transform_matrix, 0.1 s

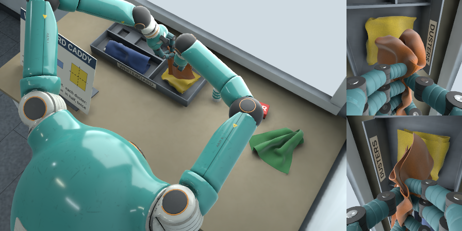R 602 123 178, 40 28 -87, -91 -1 -42, 0, tips 0 -7 146, 12 8 145, -12 7 148. L 599 183 184, 40 -24 -88, 91 0 42, 0, tips 0 9 145, 12 -5 145, -12 -5 146. Base. Camera -176 -375 1264, 44 30 -85, 60 -80 3
right matrix: 0.127 -0.907 0.401 0.602 -0.960 -0.011 0.279 0.123 -0.249 -0.421 -0.872 0.178; gripper: 0.000; thumb: 0.000 -0.007 0.146; index: 0.012 0.008 0.145; middle: -0.012 0.007 0.148
left matrix: 0.103 0.910 0.402 0.599 0.971 -0.004 -0.240 0.183 -0.216 0.415 -0.884 0.184; gripper: 0.000; thumb: 0.000 0.009 0.145; index: 0.012 -0.005 0.145; middle: -0.012 -0.005 0.146
base: 0.000 0.000 0.000

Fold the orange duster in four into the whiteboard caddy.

right matrix: 0.190 -0.846 0.497 0.634 -0.958 -0.048 0.284 0.127 -0.217 -0.530 -0.820 0.171; thumb: 0.000 0.019 0.130; index: 0.012 -0.009 0.137; middle: -0.012 -0.017 0.135
left matrix: 0.096 0.850 0.518 0.630 0.972 0.032 -0.234 0.189 -0.216 0.525 -0.823 0.175; thumb: 0.000 -0.016 0.130; index: 0.012 0.012 0.136; middle: -0.012 0.014 0.136
